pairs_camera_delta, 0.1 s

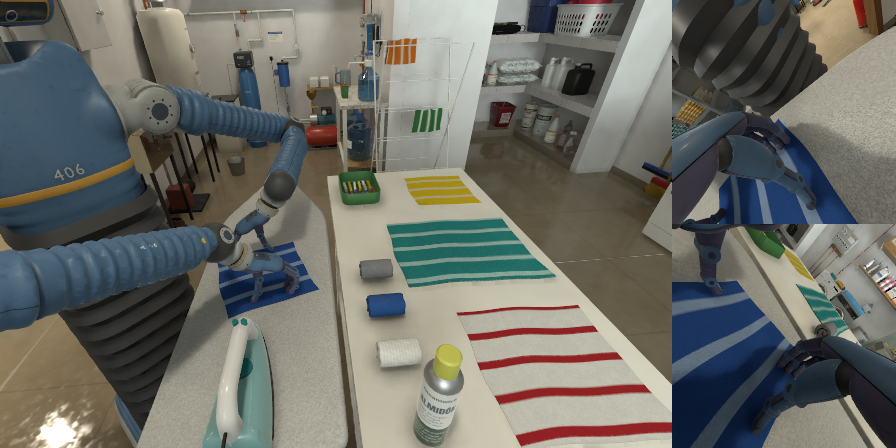R -172 179 859, 3 83 56, 88 -29 38, 78, tips 15 -5 142, 23 87 142, 6 87 142, -10 88 137. L -244 83 1000, 4 83 55, 96 -19 21, 77, tips 15 5 142, 23 -87 142, 6 -87 142, -10 -88 137. Camera 1514, -3 -83 -55

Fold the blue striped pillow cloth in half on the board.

R: position x=+0 y=+1 z=+1 rotation rx=-0.2 ry=-0.2 rz=+0.2 grip=-1 thumb thumb_x=+0 thumb_y=+1 thumb_z=+0 index index_x=+0 index_y=+0 index_z=+0 middle middle_x=+0 middle_y=+0 middle_z=+0 ring ring_x=+0 ring_y=+0 ring_z=+0 | L: position x=+0 y=+0 z=+1 grip=-1 thumb thumb_x=+0 thumb_y=+0 thumb_z=+0 index index_x=+0 index_y=+0 index_z=+0 middle middle_x=+0 middle_y=+0 middle_z=+0 ring ring_x=+0 ring_y=+0 ring_z=+0
